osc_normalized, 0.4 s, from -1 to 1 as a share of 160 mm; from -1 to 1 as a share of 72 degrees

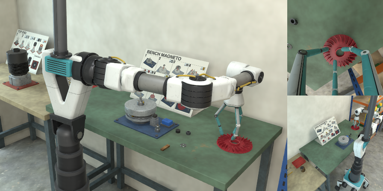R 371 -620 49, 0 1 -100, 19 -98 -1, 52, tips 0 -33 199, 28 16 200, -28 16 200. Base. Camera -994 -1008 791, 79 48 -38, 53 -85 1

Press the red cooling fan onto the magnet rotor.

[-0.002, -0.043, -0.038, 0.000, 0.000, 0.000, 0.40, 0.000, 0.000, 0.000, 0.000, 0.000, 0.000, 0.000, 0.000, 0.000, 0.000, 0.000, 0.000]
